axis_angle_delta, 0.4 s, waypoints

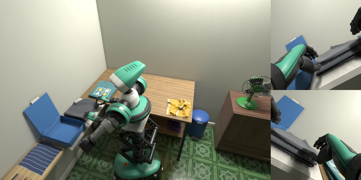R 470 -117 77, 79 20 -58, 58 8 81, 28, tips 15 25 124, 21 69 125, 4 69 125, -13 69 122, -28 71 109. L 463 82 77, 79 -16 -59, -59 4 -80, 28, tips 15 -25 125, 21 -68 125, 4 -69 125, -13 -69 121, -28 -71 109. Base. Camera -387 932 1238, 29 -73 -61, -94 -35 -3

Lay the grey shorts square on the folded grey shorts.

right position: 1.9 0.0 6.5; rotation: -0.11 0.99 0.00 11.8; gripper: 2.8; thumb: 0.0 0.0 0.0; index: 0.0 0.0 0.0; middle: 0.0 0.1 0.0; ring: 0.0 0.0 0.0; little: 0.0 0.0 -0.1
left position: 2.0 0.1 6.6; rotation: 0.08 1.00 0.01 11.9; gripper: 2.8; thumb: 0.0 0.1 0.0; index: 0.0 0.0 0.0; middle: 0.0 -0.1 0.0; ring: 0.0 -0.1 0.0; little: 0.0 0.0 0.0
base: 0.0 0.0 0.0
